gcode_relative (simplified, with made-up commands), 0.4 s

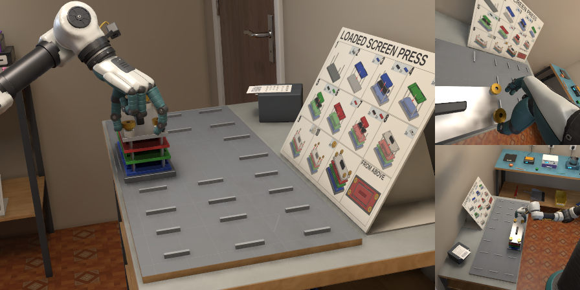R 476 -465 991, 0 0 -100, 42 -91 0, 71, tips 9 3 124, 23 89 126, 7 89 126, -10 40 66, -21 39 59. Base. Camera -191 -1424 1327, 64 70 -32, 73 -68 -7

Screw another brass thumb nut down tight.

G91 G1 X2.8 Y2.8 Z0.0
M100 (thumb) 3.4 2.2 1.0
